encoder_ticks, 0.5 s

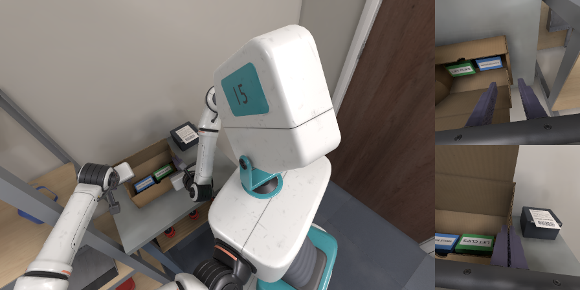R joints 125 -14 -121 114 -115 102 148, 481 -26 114, 90 -34 -28, -36 -93 -2, 2. L joints 141 50 -121 113 -80 60 39, 523 189 187, 54 -19 -82, 34 94 1, 43. Torso joints 212. Base. Camera -46 258 762, 47 -50 -73, -80 -58 -12
3473,1884,673,3345,735,3209,3729,2,3655,2619,668,3333,1141,2736,2496,43,212,0,0,2048

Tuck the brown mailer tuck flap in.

3473,1889,674,3348,735,3203,3730,0,3711,2579,766,3174,1303,2910,2034,58,212,0,0,2048
